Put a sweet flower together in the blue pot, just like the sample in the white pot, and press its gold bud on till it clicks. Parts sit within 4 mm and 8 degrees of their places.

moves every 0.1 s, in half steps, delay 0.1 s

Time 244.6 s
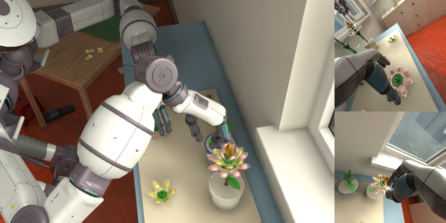C546 R511695411499600500596501472019t521539653i530577655m505578655e413695348 L471760492506600499467503594114t521509653i530375655m505374654e434711628

L500532500
L500520500
L500508500
hold
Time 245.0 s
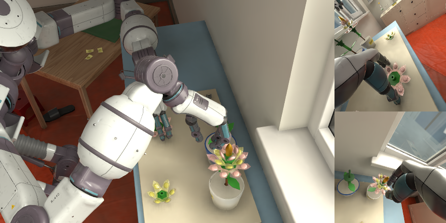C546 R511695411499600500596501472019t521539653i530577655m505578655e413695348 L471766492506600499467503595114t521509653i530375655m505374654e434714628

Lt500499500m500502500
Lt500496500i500501499m500506500
Lt500496500i500501499
Lt500496500i500500499m500506500
Lt500496500i500497498m500506500
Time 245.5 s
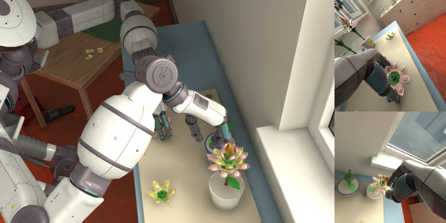C546 R511695411499600500596501472019t521539653i530577655m505578655e413695348 L471766491506600499467503595106t521506653i530380656m505379654e434714628

Lt500495500i500496498m500506500
Lt500496500i500491497m500501500
Lt500498500i500492498m501500500
Lt500495501i500496499m501502500
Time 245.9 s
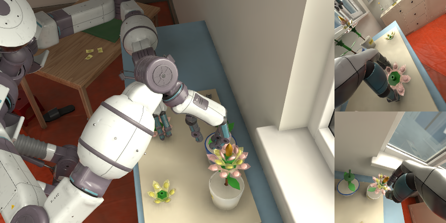C546 R511695411499600500596501472019t521539653i530577655m505578655e413695348 L471766491506600499467503595099t521502653i530381657m505384654e434714628

Li500498499
Lt500495500i500501500m500503500
L500502500t500496500i500501500m500503500
L500506500i500503500
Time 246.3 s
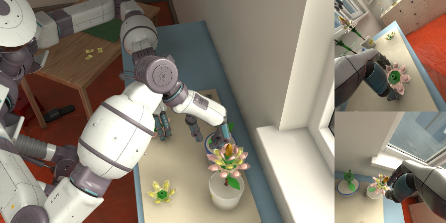C546 R511695411499600500596501472019t521539653i530577655m505578655e413695348 L471766491506600499467503595098t521499654i530376655m506384654e434714628

Lt500496500m500504500
Lt500495500i500503500
Li499503501
Lt501494501i499504501m500503500
